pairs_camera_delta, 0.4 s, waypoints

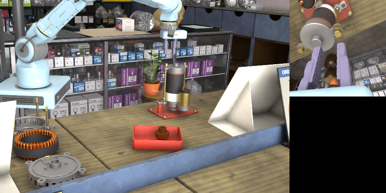R 92 -188 1485, -4 96 29, -96 5 -28, 24. Base. Camera 527, 3 -96 -29

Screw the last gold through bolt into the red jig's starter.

position x=-10 y=+15 z=-2 rotation rx=+1.5 ry=-30.9 rz=-9.5 | base forward=+0 left=+0 turn_left=+0.0
